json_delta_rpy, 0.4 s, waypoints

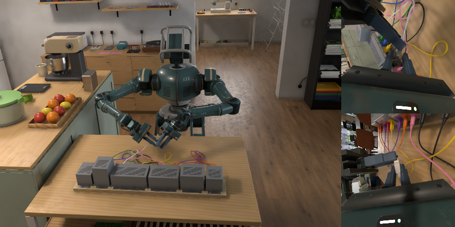R 532 -89 126, 17 80 -58, 35 -60 -72, 13. L 557 -64 128, 35 -61 -71, -35 61 -71, 25. Base. Camera 1988 154 1020, -89 -10 -44, -9 100 -4

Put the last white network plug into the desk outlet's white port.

{"right": {"position": {"x": 5.2, "y": -24.5, "z": -3.5}, "rotation": {"roll": -3.3, "pitch": -0.6, "yaw": -2.3}, "grip": 0.00}, "left": {"position": {"x": 5.4, "y": 19.5, "z": 15.6}, "rotation": {"roll": 0.5, "pitch": -0.5, "yaw": -0.5}}, "base": {"forward": 0.2, "left": -0.1, "turn_left": 0.0}}
